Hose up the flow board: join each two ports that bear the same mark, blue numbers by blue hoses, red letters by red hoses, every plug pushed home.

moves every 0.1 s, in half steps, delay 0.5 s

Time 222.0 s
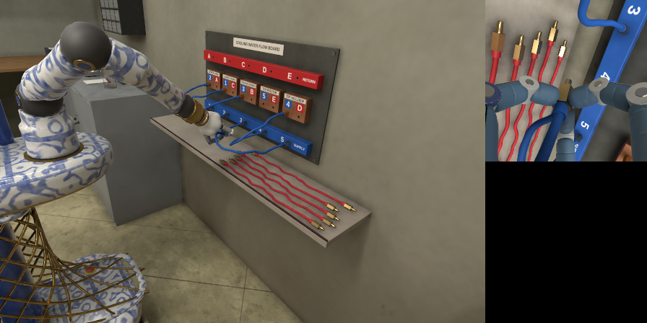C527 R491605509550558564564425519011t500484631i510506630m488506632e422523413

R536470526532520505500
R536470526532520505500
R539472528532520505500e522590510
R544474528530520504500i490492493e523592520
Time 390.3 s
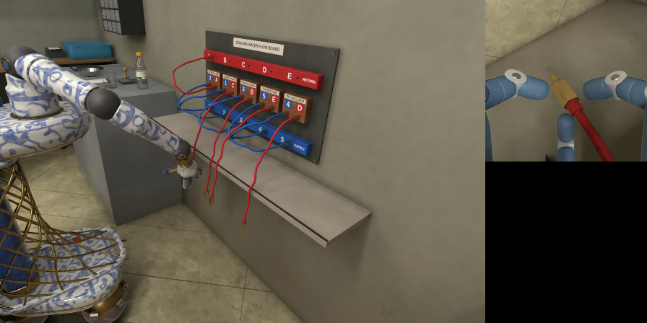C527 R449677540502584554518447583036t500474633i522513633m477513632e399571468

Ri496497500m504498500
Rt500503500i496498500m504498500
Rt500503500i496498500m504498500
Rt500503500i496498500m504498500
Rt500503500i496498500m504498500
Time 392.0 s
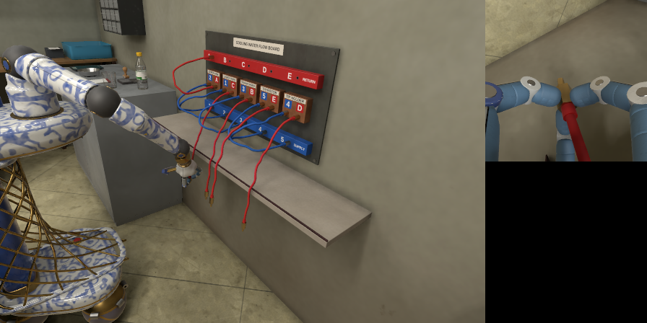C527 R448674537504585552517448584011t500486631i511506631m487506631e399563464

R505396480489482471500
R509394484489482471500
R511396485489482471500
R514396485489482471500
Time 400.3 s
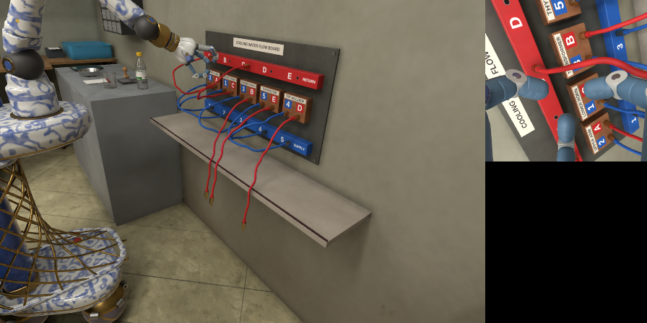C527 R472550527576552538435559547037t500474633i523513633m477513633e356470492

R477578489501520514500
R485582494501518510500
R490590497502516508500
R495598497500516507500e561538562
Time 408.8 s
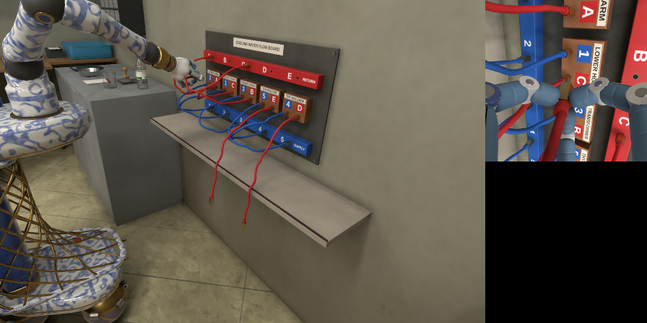C527 R461563559560541569566426487011t500485631i510506631m489507631e382506454

R544478528528520503500
R539482525524516503500
R527486518517510503500m514487487
R516492509511506502500
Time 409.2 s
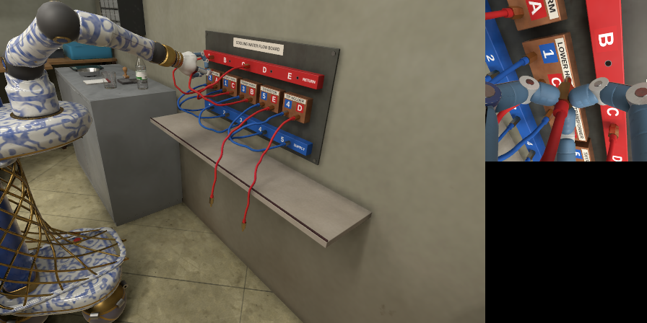C527 R469556565567530568566435463011t500485631i510506631m489507631e388515454

hold
hold
hold
R506496506499502502500t500515489i483491486m517486483
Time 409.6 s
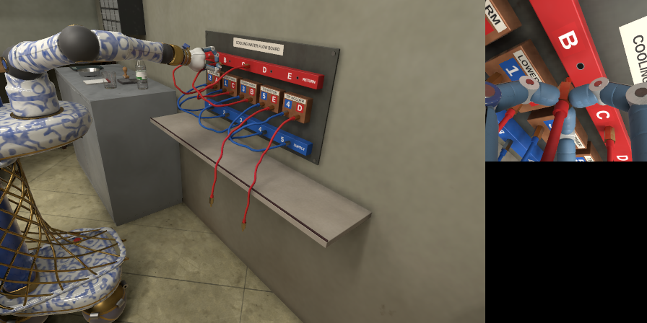C527 R479551570575519563562447442011t500485631i510506631m489507631e395528458

R515494511t500522482i475486474m525482471
R515494514497502501500t500523480i474486472m526482469
R513496510
R509498508
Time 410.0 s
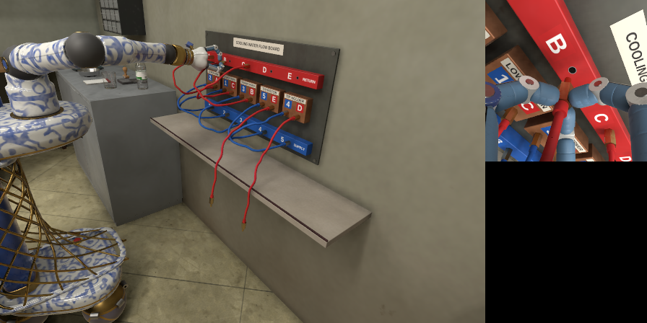C527 R481550571577517562561451438011t500484631i510506631m488506631e397531460

R510500506
R509500508
R508500507
hold
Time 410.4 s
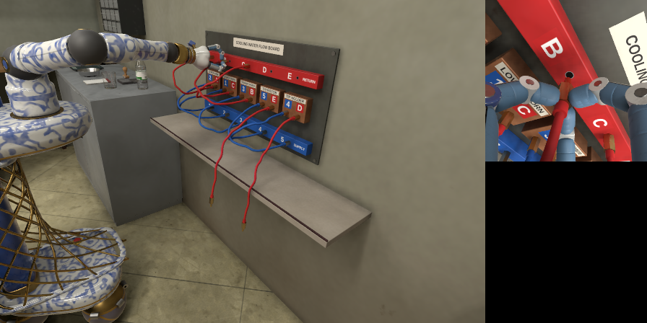C527 R484549573578518560560451437011t500485631i510506631m488506631e398528464

hold
R509500508
R516500512
R519500516
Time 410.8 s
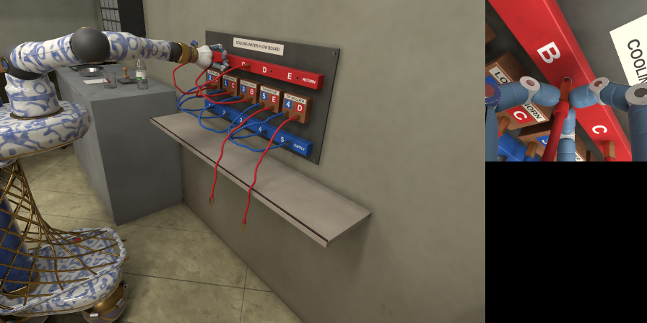C527 R485550575578518560560451437011t500485631i510506631m488507631e399528465

R518500513
R522500518
R526502520t500522482i474484470m528484469
R524502519
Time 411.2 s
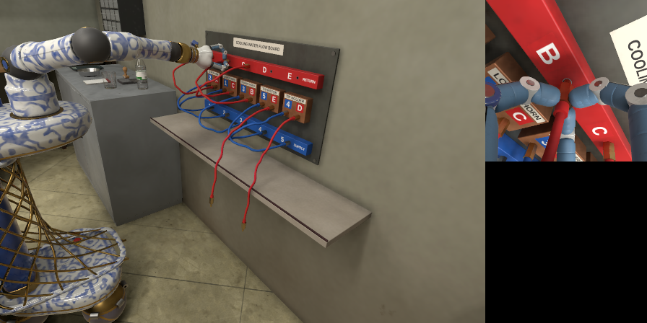C527 R486550575578518560560451437011t500485631i510506631m488507631e400528467

R516500512i474485473
R511500509
R505500503e501508498
R500500500e498508492
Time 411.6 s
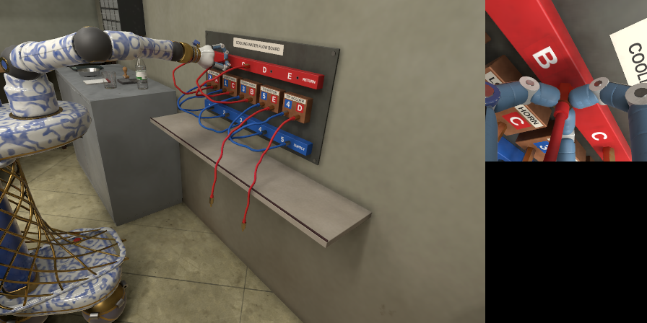C527 R488549577578519560560451437011t500485631i510506630m488506631e400528469

R495500497e499502495
Re497498494
R497500498i474485471m529484468
hold
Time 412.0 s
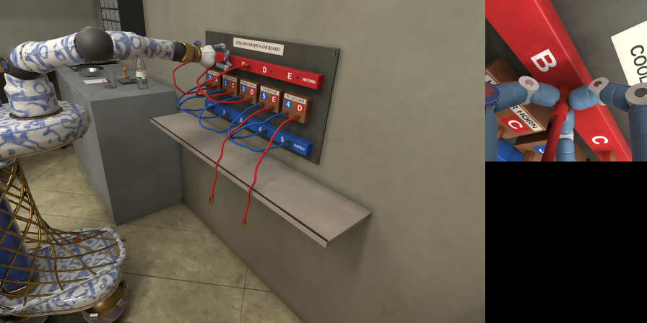C527 R488550577578518560560451437011t500485631i510506629m488506631e400529468

hold
Rt500512492i485491487m517490486
R497500498502500501500t500500499i499500500m501500500
R496498495t500499500i500501500m499500500
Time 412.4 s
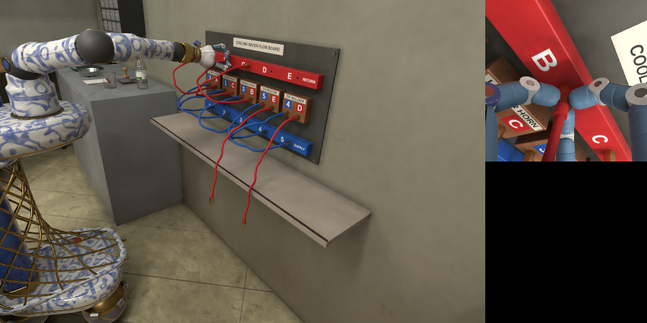C527 R488550577578518560560451437011t500485631i510506630m488506631e400530468

R496496495t500499500i501501500m499500500
R489488491t500499499i502501499m499500499
R481478484497500501500t500498499i503501500m499501499
R470466476493500508500t500495499i507503501m496503499
R463462469486500515500t500496500i507503502m495504500
R459464467483500520500t500497501i506503502
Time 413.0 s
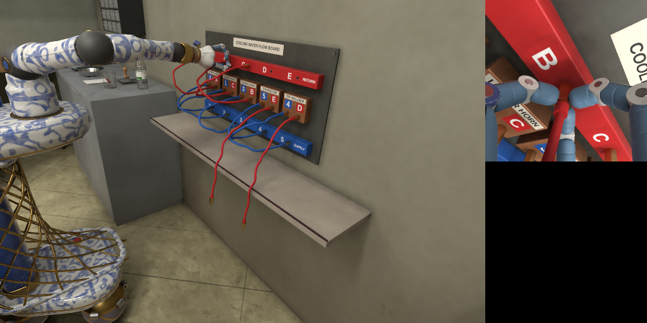C527 R488550576578518560560452437013t500483632i510506630m486507633e400530467

R463468469482500522500t500500501
R472476477487500518500
R483480485491500511500e449424535
R493490491494500506500e470458524
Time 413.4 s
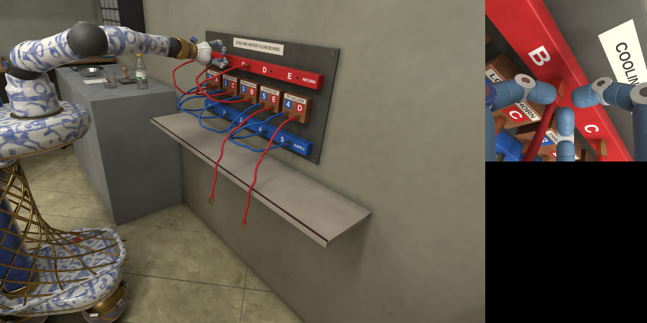C527 R483544572577523560562451439021t500479631i514508631m484509632e394515464

R497496498498500503500e488484512
R500500500e498496503
hold
hold
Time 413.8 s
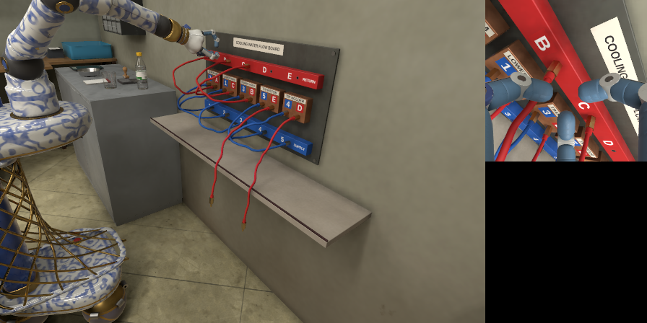C527 R476539567573538557568453444028t500478632i518510632m481511632e382495468

hold
B500498500
B500493500
B500485500
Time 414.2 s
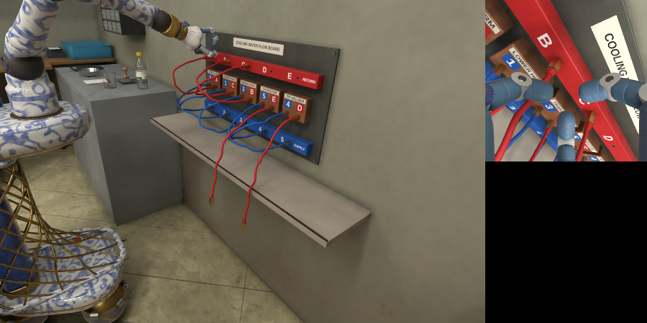C527 R475538566572541556570454445028t500478632i519511632m480511632e378490471

B500476500
B500469500
B501463500
B501457500
B500453500
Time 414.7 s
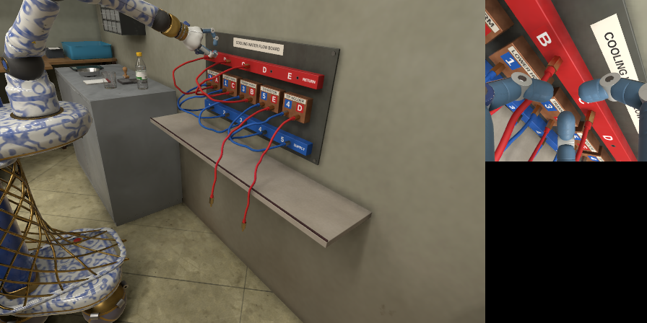C527 R475538565572542556570454445028t500478632i519511632m480511632e379490470

B500450500
B501448500
B501448500
B500449500
